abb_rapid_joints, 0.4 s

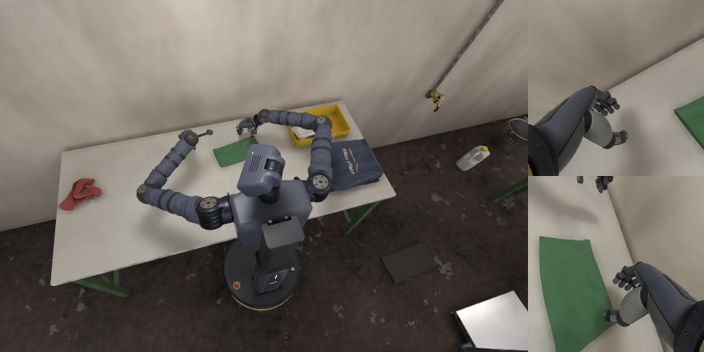R joints 93 28 -109 81 96 -36 -1, 620 -50 889, 0 0 -100, 61 79 0, 53, tips 15 13 124, 22 81 125, 4 81 125, -13 81 122, -28 84 110. L joints 64 52 -63 108 41 -81 62, 595 259 936, 6 2 -100, -98 -20 -7, 45, tips 15 -17 124, 21 -77 126, 4 -76 125, -13 -77 121, -28 -79 109. Torso joints 661. Base. Camera -368 184 2170, 47 -18 -87, -28 -96 5
T_ROB_R: MoveAbsJ [93.2,28.2,-108.9,81.5,96.3,-36.3,-1.0], vmax, fine, tool0;
T_ROB_R: g_MoveTo 53.1;
T_ROB_R: Set_thumb [14.9,12.7,124.0];
T_ROB_R: Set_index [21.5,80.6,124.9];
T_ROB_R: Set_middle [3.9,80.8,125.2];
T_ROB_R: Set_ring [-12.6,81.4,121.5];
T_ROB_R: Set_little [-28.0,83.8,109.6];
T_ROB_L: MoveAbsJ [63.7,52.0,-62.7,107.9,40.6,-80.8,61.9], vmax, fine, tool0;
T_ROB_L: g_MoveTo 44.6;
T_ROB_L: Set_thumb [14.7,-17.0,124.4];
T_ROB_L: Set_index [21.2,-76.8,125.7];
T_ROB_L: Set_middle [3.5,-76.3,125.3];
T_ROB_L: Set_ring [-12.5,-77.4,121.5];
T_ROB_L: Set_little [-27.7,-78.8,109.1];
Set_torso [660.6];
Set_base [0.0,0.0,0.0];

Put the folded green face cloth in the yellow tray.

T_ROB_R: MoveAbsJ [88.5,28.0,-102.1,79.2,104.9,-40.9,-21.7], vmax, fine, tool0;
T_ROB_R: g_MoveTo 55.2;
T_ROB_R: Set_thumb [14.6,12.1,124.0];
T_ROB_R: Set_index [20.5,81.9,124.9];
T_ROB_R: Set_middle [3.9,82.2,125.2];
T_ROB_R: Set_ring [-12.6,83.1,121.5];
T_ROB_R: Set_little [-28.0,85.1,109.6];
T_ROB_L: MoveAbsJ [60.3,63.3,-58.8,110.2,40.5,-79.2,64.5], vmax, fine, tool0;
T_ROB_L: g_MoveTo 44.5;
T_ROB_L: Set_thumb [14.7,-16.7,124.4];
T_ROB_L: Set_index [21.2,-76.1,125.7];
T_ROB_L: Set_middle [3.5,-76.4,125.3];
T_ROB_L: Set_ring [-12.5,-77.6,121.5];
T_ROB_L: Set_little [-27.7,-79.0,109.1];
Set_base [0.1,0.0,0.0];
